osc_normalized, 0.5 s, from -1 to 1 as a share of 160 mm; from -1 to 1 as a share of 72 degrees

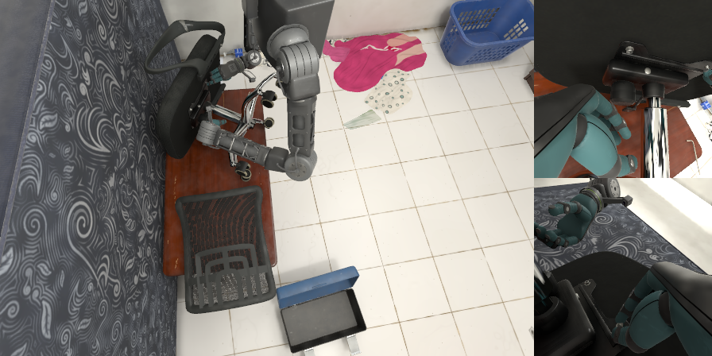R 279 -100 687, 92 -5 -40, 36 55 76, 0, tips 15 37 124, 17 56 125, 6 44 65, -10 42 57. L 287 93 666, -69 -38 -62, -73 42 55, 22, tips 15 -29 124, 21 -66 126, 4 -66 125, -12 -66 122. Base. Camera 322 795 1839, -12 -32 -94, -95 32 1

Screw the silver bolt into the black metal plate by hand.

[-0.009, -0.002, -0.009, 0.393, -0.316, 0.052, 1.00, 0.000, 0.000, 0.000, 0.000, 0.000, 0.000, 0.000, 0.003, -0.006, 0.000, 0.003, -0.006, 0.000, 0.000, 0.000, 0.000, 0.000, 0.000, 0.54, 0.000, 0.000, 0.000, 0.000, 0.000, 0.000, 0.000, 0.000, 0.000, 0.000, 0.000, 0.000, 0.000, 0.000, 0.000]
